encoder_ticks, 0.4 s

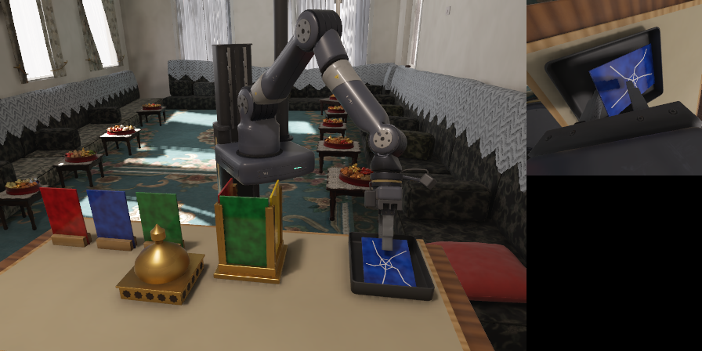R joints -8 59 71 -30 35 -24, 669 22 57, 34 -24 -91, 74 -53 42, 45. Torso joints 525. Base. Camera 1194 -503 474, -86 39 -34, 42 91 -3
1956,2720,2851,1710,2451,1773,45,525,0,0,2048

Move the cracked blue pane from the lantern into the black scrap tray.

1946,2725,2873,1699,2436,1798,45,525,0,0,2048
